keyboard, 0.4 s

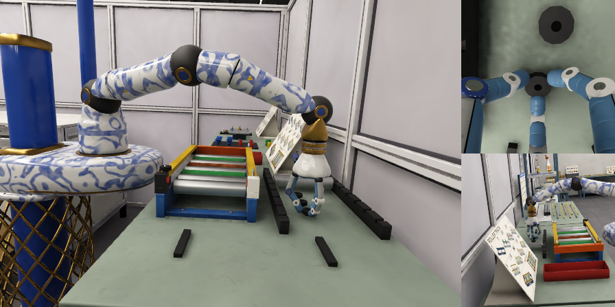R 212 269 677, 1 100 1, 95 -1 -30, 23, tips 0 -19 146, 17 10 146, -17 10 145. Base. Camera 286, 1 19 98, 100 -4 0

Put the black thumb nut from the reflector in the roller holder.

> q1 z5 thumb 0 -12 4 index 14 7 5 middle -15 8 6
